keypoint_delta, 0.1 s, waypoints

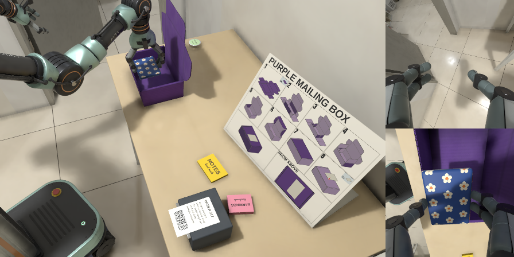R -172 705 910, 2 100 0, 94 -2 35, 74, tips 0 -48 146, 12 44 146, -12 44 146. L -653 697 1189, 24 73 64, 60 40 -69, 66, tips 0 42 145, 12 -41 147, -12 -41 146. Base. Camera 1623, -1 76 65, 100 1 0

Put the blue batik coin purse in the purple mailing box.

R527579508513500505485501495t500520498i500485498m500485498 L500500500504502497498499503t500500500i500499499m500500500 B500500500
